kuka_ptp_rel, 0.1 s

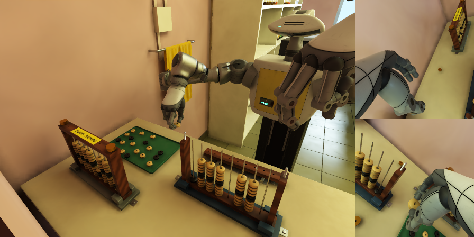R joints 63 60 -37 126 66 -92 55, 612 -192 206, -1 0 -100, 96 28 -1, 11, tips 17 33 122, 18 71 123, 7 48 69, -11 45 62. L joints 98 58 -46 83 91 -91 21, 703 210 433, 0 0 -100, -87 50 0, 54, tips 13 -16 134, 26 -86 135, 6 -86 135, -11 -44 71. Torso joints 588. Base. Camera 1015 250 577, -59 -64 -49, -71 70 -6

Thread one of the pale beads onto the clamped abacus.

R: PTP_REL {A1 3.00, A2 -2.32, A3 -1.07, A4 -1.83, A5 -0.31, A6 -1.80, A7 1.75}
R: GRIP(0.0)
